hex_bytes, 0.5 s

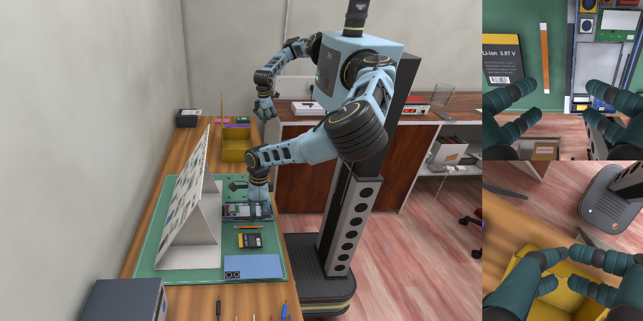R 131 535 1211, 12 99 8, 55 0 -84, 0, tips 1 0 133, 19 13 106, -19 13 105, -19 -12 105. L 61 618 643, 1 100 1, -6 -1 100, 48, tips 19 30 115, 19 -34 119, -19 -31 116, -19 31 116. Base. Camera 676, 1 54 84, 100 -2 0

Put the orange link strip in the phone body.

800800800800800800FFF8008008008008008008008008008008008008F97058EF80180A801DF68007657E48008A17DE8008A47EF80074B7EF800800800
